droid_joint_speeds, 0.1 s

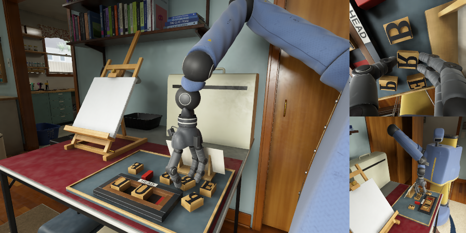R joints 128 1 -115 127 -49 17 -57, 472 135 41, 0 0 -100, 2 -100 0, 48, tips 0 -36 177, 15 35 178, -15 34 179. Torso joints 404. Base. Camera 56 525 361, 76 -62 -20, -63 -77 0

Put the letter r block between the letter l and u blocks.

[0.03, -0.02, 0.01, 0.01, -0.02, -0.03, 0.03, 0.79, 0.000, 0.014, -0.005, 0.000, -0.009, -0.005, 0.000, 0.000, 0.000, 0.000, 0.000, 0.000, 0.00]
